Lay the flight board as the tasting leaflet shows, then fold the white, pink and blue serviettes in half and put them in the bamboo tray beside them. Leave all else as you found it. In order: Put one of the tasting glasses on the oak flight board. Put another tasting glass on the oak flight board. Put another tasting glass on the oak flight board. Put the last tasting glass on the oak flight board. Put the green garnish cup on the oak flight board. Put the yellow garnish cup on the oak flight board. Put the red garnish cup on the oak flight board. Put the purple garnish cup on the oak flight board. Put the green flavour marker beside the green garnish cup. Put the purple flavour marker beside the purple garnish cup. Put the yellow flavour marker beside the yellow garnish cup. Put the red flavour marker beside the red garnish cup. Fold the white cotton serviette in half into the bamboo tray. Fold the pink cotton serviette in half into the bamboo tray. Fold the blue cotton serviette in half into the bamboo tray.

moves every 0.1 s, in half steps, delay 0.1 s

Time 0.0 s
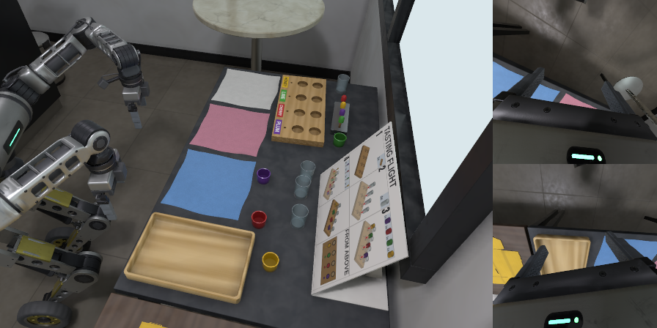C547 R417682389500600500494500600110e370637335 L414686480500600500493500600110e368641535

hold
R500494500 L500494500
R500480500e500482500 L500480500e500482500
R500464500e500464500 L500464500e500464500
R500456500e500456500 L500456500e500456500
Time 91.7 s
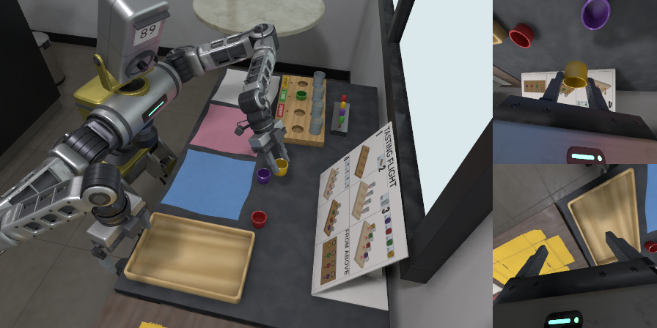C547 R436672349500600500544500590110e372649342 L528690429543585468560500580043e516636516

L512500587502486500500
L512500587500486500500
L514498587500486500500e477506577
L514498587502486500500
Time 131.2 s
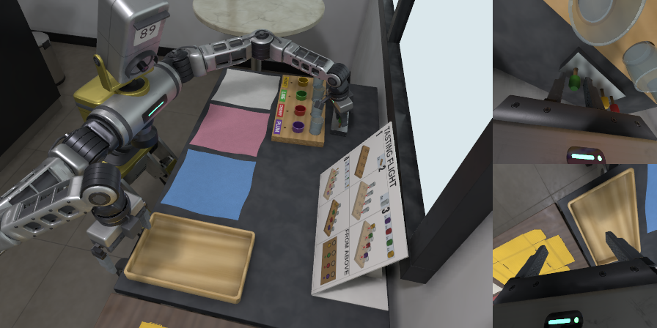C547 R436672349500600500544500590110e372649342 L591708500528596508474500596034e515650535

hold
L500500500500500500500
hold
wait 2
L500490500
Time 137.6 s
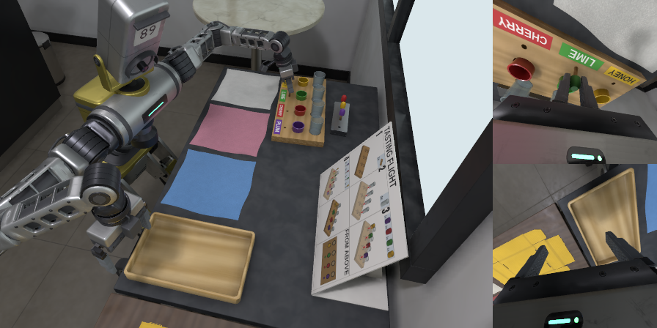C547 R436672349500600500544500590110e372649342 L548706547529596501496500600019e470666582

L500506500
L498506500
hold
hold
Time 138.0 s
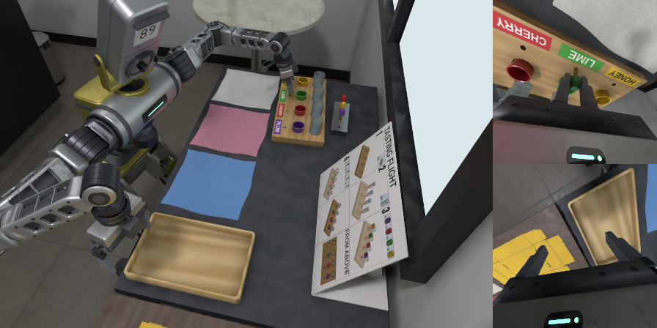C547 R436672349500600500544500590110e372649342 L548707547529596501496500600019e470665582

L500508502
L500510502
L500512502
L500514502
L500516502
L500520502
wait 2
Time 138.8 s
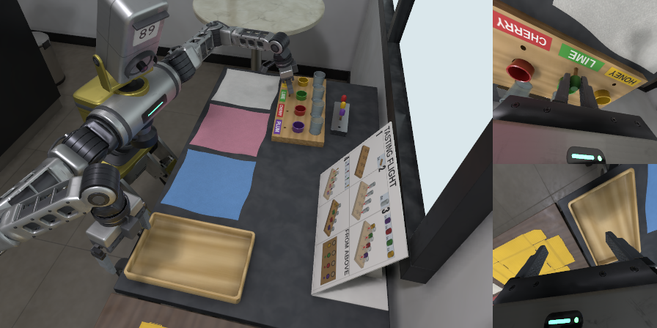C547 R436672349500600500544500590110e372649342 L548707547530595501497500600019e470665582

L498522502
L498524502
L498526502
L498526502
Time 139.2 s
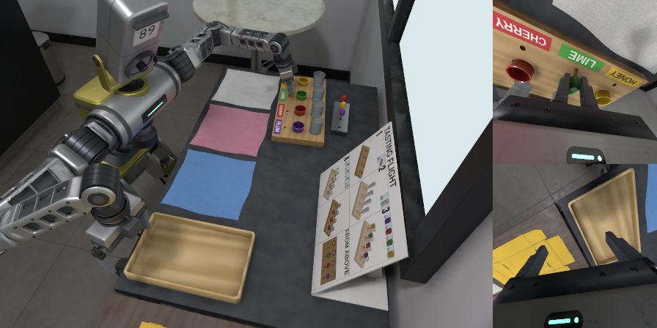C547 R436672349500600500544500590110e372649342 L548708547530595501497500600019e470666582

L498524502
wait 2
L498516502
L498510502
L498504502
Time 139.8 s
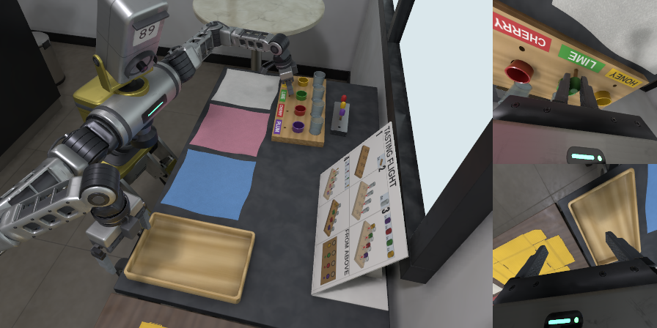C547 R436672349500600500544500590110e372649342 L548708547530595501496500600019e470666582

L498498502
hold
hold
L500496500
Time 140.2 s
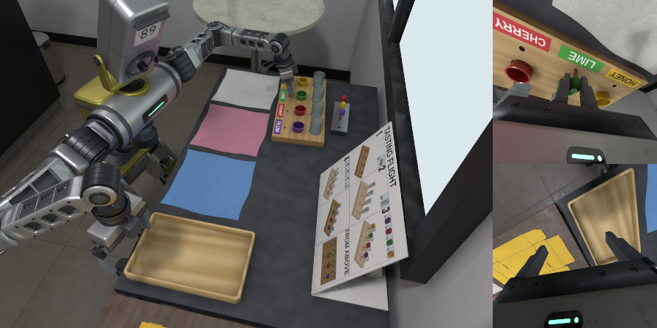C547 R436672349500600500544500590110e372649342 L548708547529596501496500600019e470665582

hold
hold
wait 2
L498502500
L498504500
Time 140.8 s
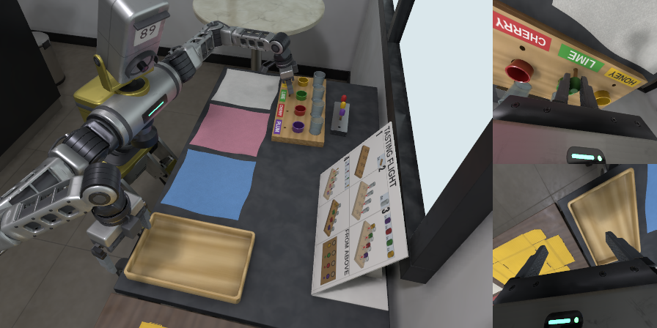C547 R436672349500600500544500590110e372649342 L548708547529596501496500600019e470665582

L500506500
hold
hold
L500500500500500500517
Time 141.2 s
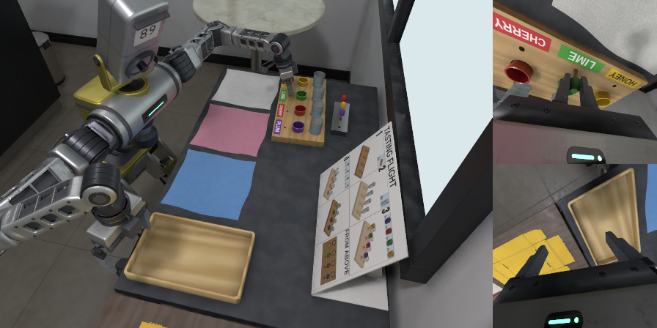C547 R436672349500600500544500590110e372649342 L548708547529596501496500600019e470665582

hold
hold
hold
hold
